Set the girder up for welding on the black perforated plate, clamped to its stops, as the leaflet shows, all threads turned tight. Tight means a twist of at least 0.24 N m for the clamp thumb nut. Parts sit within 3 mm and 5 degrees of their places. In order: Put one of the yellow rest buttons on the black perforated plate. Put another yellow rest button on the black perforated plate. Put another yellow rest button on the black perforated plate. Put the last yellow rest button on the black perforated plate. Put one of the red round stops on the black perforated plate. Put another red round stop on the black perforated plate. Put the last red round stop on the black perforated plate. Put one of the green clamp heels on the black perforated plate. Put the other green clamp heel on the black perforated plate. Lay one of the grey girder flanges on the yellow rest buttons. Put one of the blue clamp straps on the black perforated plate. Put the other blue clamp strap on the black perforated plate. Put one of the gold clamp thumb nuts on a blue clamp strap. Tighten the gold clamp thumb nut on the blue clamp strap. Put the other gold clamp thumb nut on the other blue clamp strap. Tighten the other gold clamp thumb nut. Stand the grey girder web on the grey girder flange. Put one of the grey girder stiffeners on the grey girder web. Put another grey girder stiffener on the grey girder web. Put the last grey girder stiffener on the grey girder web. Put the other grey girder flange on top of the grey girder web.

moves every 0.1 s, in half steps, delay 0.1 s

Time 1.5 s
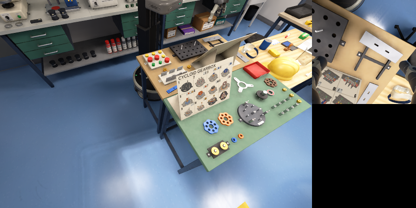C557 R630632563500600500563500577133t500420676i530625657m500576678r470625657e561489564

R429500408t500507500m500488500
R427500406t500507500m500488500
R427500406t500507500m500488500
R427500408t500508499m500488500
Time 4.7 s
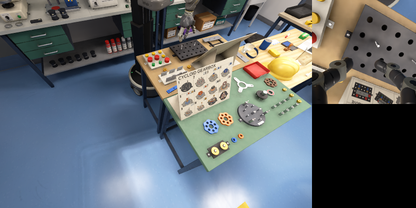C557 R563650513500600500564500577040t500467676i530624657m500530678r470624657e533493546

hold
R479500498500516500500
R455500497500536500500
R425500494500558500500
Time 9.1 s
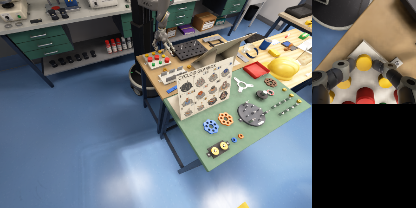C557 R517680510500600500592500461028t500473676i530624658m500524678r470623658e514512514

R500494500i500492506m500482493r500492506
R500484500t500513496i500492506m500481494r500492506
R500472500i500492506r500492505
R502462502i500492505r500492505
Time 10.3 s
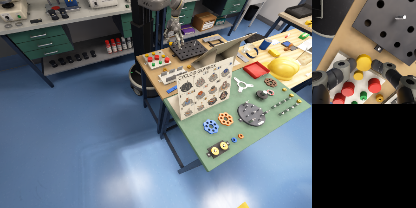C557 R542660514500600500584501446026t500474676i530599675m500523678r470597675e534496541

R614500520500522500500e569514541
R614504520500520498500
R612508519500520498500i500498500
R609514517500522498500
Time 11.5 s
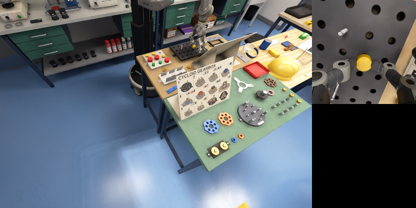C557 R595672523500600500560500420026t500474676i530596676m500523678r470595676e569513555

R498502498
R498506498
R498512498
R500516500
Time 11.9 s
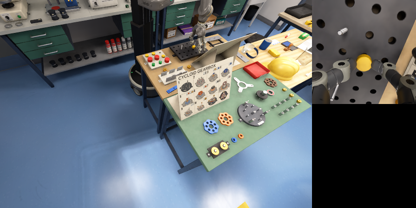C557 R594672523500600500560500420026t500474676i530596676m500523678r470595676e569513554

R500518500
R500518500
R500514500
R498508500
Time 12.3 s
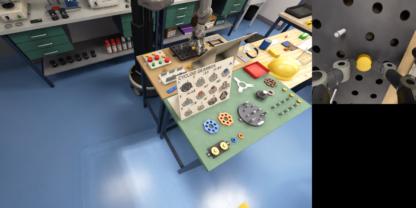C557 R594677523500600500560500420026t500474676i530596676m500523678r470595676e571516552

hold
R500500500
hold
hold
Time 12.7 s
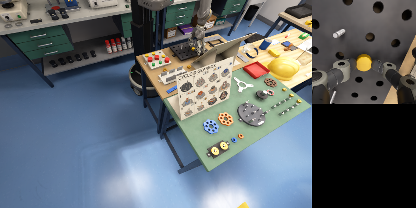C557 R594677523500600500560500420026t500474676i530596676m500523678r470595676e571517552

Rt500506498m500490497
Rt500500499m500499500
Rt500498500m500501500
Rt500498500m500503500
Rt500497500m500504500
Rt500495500i500508496m500506500r500509496
Ri500517490r500517491
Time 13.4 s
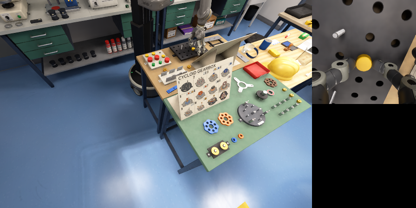C557 R594677522500600500561500420032t500471676i530596676m500526678r470595676e571517552

Ri500517490m500504500r500517490
Ri500516489m500503500r500515490
Ri500513490r500514490
Ri500510492r500511492
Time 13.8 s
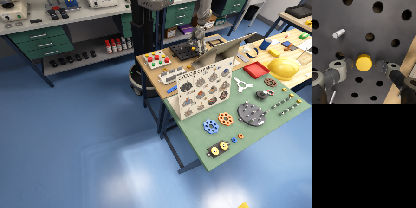C557 R594677522500600500561500420041t500467676i530614666m500531678r470613666e571517552

R500498500
R500492500i500503497r500503497
R498486500m500499500
R498480500r500502498
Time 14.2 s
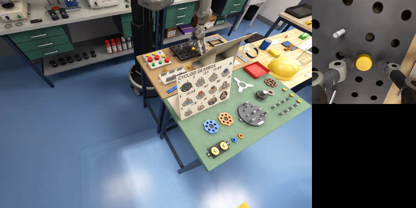C557 R594677522500600500561500420042t500467676i530624658m500532678r470623659e570516552

R500472498m500498500r500504496
R485462495500504500500m500499500
R455458488500512502500
R422462479500522500500
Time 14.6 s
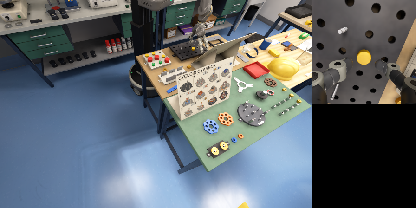C557 R592669522500600500559500419040t500467676i530624657m500531678r470622660e565509555

R395474472500530500500
R380486469500534500500
R377492467500534502500
R378496469500534502500
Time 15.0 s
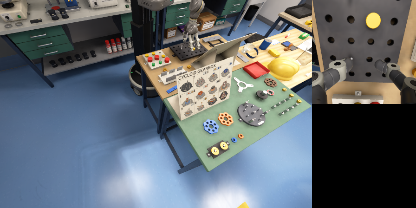C557 R568664516501600500539500408040t500467676i530624657m500531678r470622660e552502547

R376500469500534502500
R375500467500534500500
R375500467500536500500
R376500469500536502500
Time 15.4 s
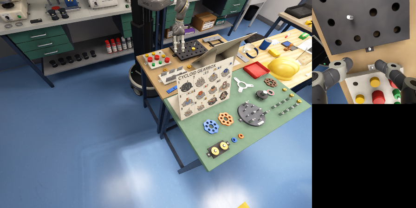C557 R541664509501600500513500401040t500467676i530624657m500531678r470622660e535500536

R377500467500534502500
R378502469500534500500
R376504469500536500500e432508465
R375508467500534502500e438514465
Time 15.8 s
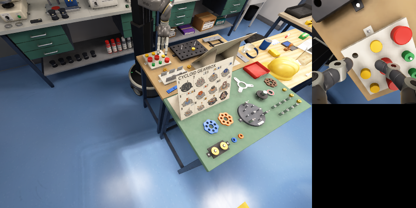C557 R514664502501600500486500401040t500467676i530624657m500531678r470622660e518500527

R382516468500532502500e434520464
R401522475500528502500e440524465
R431526483498520500500e453524467
R466522490498510500500e471520475
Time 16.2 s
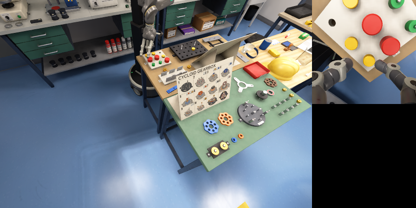C557 R490668496500600501464501407040t500467676i530624657m500531678r470622660e505505519

R489512496e488510490
R498502500e498502500
Re502500502
hold
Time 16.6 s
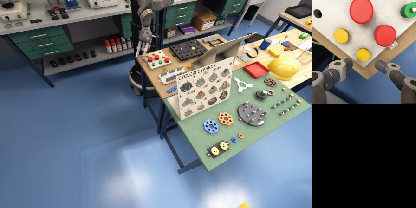C557 R487670495500600500462500408040t500467676i530624657m500531678r470622660e503506518

hold
R504512501500502502500
R504522501
R504530499
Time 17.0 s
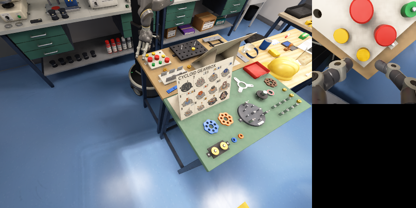C557 R488672495500600500461500408040t500467676i530624657m500531678r470622660e503508516

R502532500
R498528500
R500520500
R500512500
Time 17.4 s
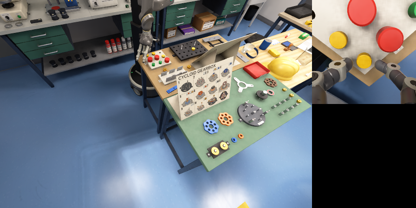C557 R488678495499600500461500408040t500467676i530624657m500531678r470622660e500513512

R500508500
hold
hold
Rt500504500m500496500r500503497
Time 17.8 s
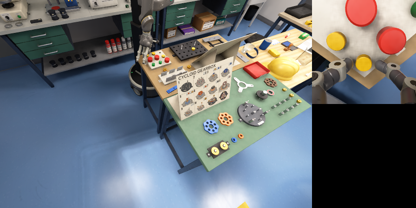C557 R488680495499600500461500408040t500467676i530624657m500531678r470622660e498514511

Rt500505500m500495500
Rm500495500
Rt500505500m500495500
Rt500505500m500495500
Rm500499500
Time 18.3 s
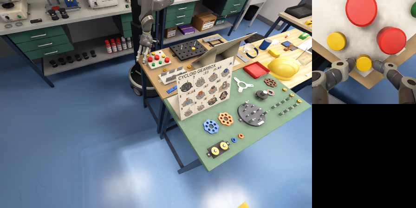C557 R488680495499600500461500408029t500473676i530624657m500525678r470621660e498514512

Rt500502499i500499501m500495498r500503497
Rt500507498i500496504m500488496r500500499
Rt500511496i500493506m500481493r500496503
Rt500512496i500492506r500494505
R500500500t500513496i500492506m500482494r500495504
R500492500i500492506r500496503
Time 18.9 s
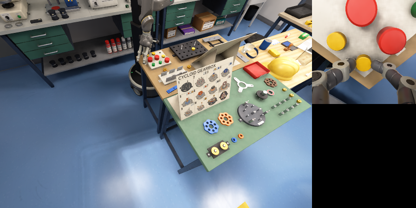C557 R488680495499600500461500408026t500474676i530617663m500523677r470613667e499514511

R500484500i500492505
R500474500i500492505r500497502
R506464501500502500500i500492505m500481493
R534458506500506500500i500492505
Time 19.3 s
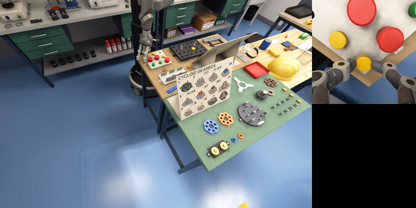C557 R488676495500600500461500408026t500474676i530607670m500523678r470609670e502509515

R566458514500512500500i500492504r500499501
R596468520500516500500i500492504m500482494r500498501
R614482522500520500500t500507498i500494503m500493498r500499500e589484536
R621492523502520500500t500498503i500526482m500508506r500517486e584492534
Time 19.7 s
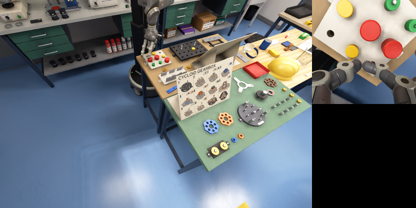C557 R504668498500600500451500413000t500485672i530597675m500506672r470605672e519503524

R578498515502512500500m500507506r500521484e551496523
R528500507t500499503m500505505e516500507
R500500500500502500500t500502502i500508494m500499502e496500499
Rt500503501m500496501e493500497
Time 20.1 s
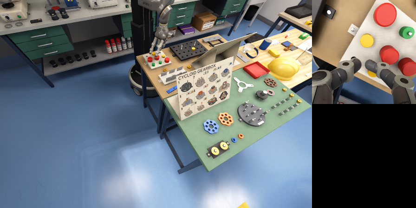C557 R518667501499600500445500417006t500483675i530623658m500512678r470622659e526503527

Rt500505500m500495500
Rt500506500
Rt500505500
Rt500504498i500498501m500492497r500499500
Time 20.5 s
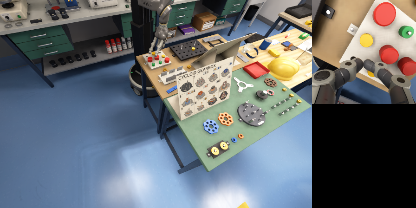C557 R518667501499600500444500417000t500488676i530625657m500509679r470624658e526503527

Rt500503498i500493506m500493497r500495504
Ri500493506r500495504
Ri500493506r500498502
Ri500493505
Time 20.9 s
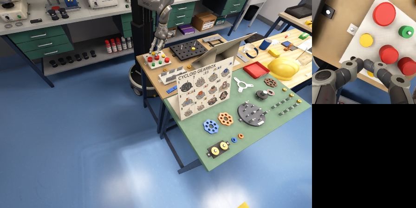C557 R518667501499600500444500417000t500488676i530618662m500507678r470615665e526503527

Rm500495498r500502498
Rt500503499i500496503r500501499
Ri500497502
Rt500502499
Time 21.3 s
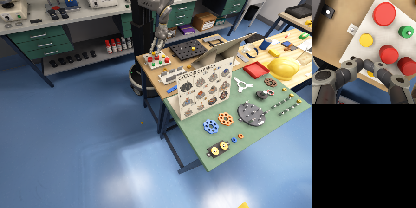C557 R518667501499600500444500417000t500488676i530612667m500507678r470613666e526503527

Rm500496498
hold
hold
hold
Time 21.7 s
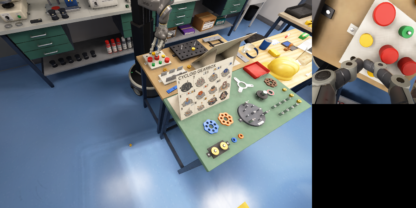C557 R518667501499600500444500417000t500488676i530610668m500507678r470613666e526503527

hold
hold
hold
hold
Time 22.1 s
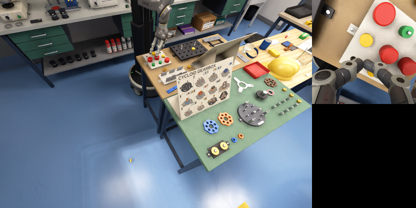C557 R518667501499600500444500417000t500488676i530610668m500507678r470613666e526503527

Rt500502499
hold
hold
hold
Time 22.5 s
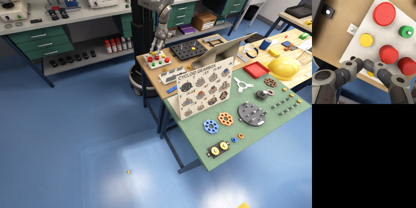C557 R518667501499600500444500417000t500488676i530610668m500507678r470613666e526503527

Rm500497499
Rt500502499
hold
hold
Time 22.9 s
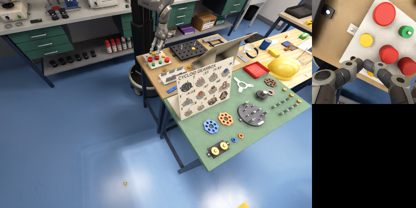C557 R518667501499600500444500417000t500488676i530610668m500508678r470613666e526503527

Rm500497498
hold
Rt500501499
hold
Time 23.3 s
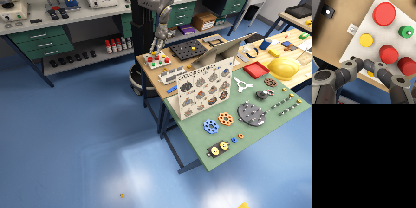C557 R518667501499600500444500417000t500488676i530610668m500508678r470613666e526503527

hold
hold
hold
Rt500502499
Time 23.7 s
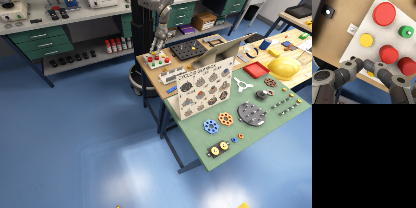C557 R518667501499600500444500417000t500487675i530610668m500507677r470613666e526503527

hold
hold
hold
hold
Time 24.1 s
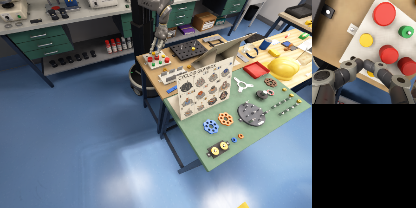C557 R518667501499600500444500417000t500487675i530610668m500508677r470613666e526503527

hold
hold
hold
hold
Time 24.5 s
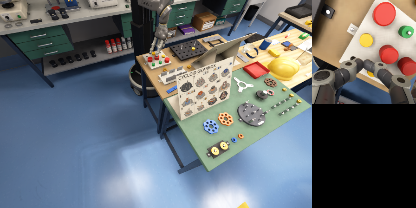C557 R518667501499600500444500417000t500487675i530610668m500508677r470613666e526503527

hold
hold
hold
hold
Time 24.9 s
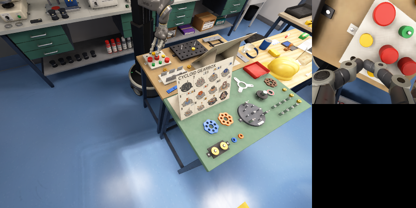C557 R518667501499600500444500417000t500487675i530610668m500508677r470613666e526503527

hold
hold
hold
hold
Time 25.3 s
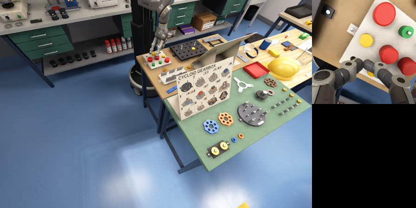C557 R518667501499600500444500417000t500487675i530610668m500508677r470613666e526503527

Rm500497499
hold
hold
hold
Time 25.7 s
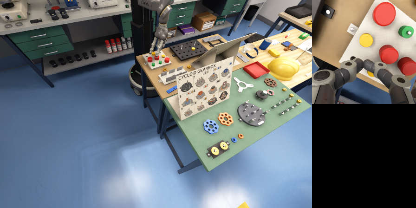C557 R518667501499600500444500417000t500487675i530610668m500508678r470613666e526503527

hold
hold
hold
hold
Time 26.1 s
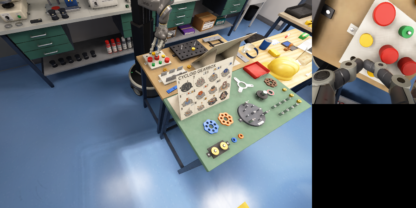C557 R518667501499600500444500417000t500487675i530610668m500508678r470613666e526503527

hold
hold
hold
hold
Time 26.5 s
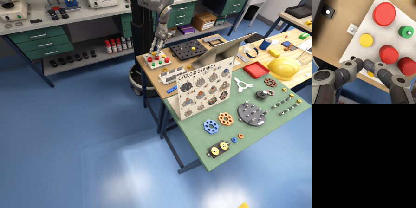C557 R518667501499600500444500417000t500487675i530610668m500508678r470613666e526503527

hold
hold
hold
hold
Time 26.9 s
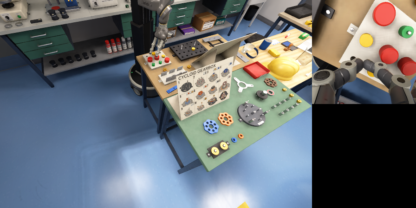C557 R518667501499600500444500417000t500487675i530610668m500508678r470613666e526503527

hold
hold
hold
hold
